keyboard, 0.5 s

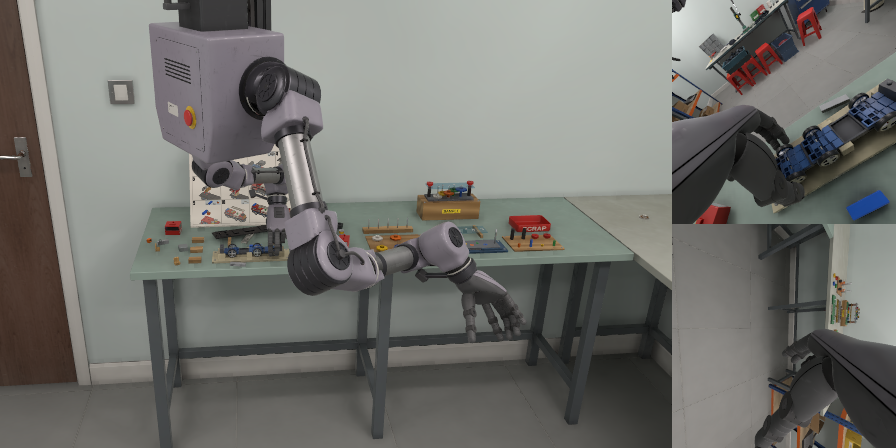R 336 742 1170, 18 76 -62, 75 30 59, 96, tips 15 -12 123, 26 105 124, 5 106 125, -16 106 122, -40 102 103. L -185 899 1925, -4 100 8, -14 -8 99, 57, tips 15 -10 124, 24 -82 126, 5 -82 125, -12 -41 60, -28 -40 53. Base. Camera 934, 1 39 92, 100 -2 0

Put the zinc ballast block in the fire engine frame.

L> a11 r33 w3 q9 thumb 0 -1 0 ring 0 0 3 little 0 1 5
